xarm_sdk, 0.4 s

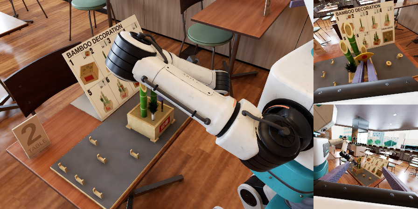R 326 -385 1084, 45 89 -7, 89 -45 -2, 128. L 478 140 858, 77 12 -63, 16 -99 0, 11. Base. Camera -74 598 1464, 59 -46 -67, -61 -79 0
right.set_servo_cartesian([326.1, -384.9, 1084.3, -164.1, -85.9, 47.4])
right.set_gripper_position(850)
left.set_servo_cartesian([477.7, 139.6, 857.8, 179.6, -51.3, 9.6])
left.set_gripper_position(75)
base.move(0.0, 0.0, 0.0)

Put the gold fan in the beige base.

right.set_servo_cartesian([326.0, -385.2, 1084.2, -164.1, -85.8, 47.4])
left.set_servo_cartesian([478.1, 139.8, 844.9, 179.7, -51.3, 9.7])
left.set_gripper_position(3)
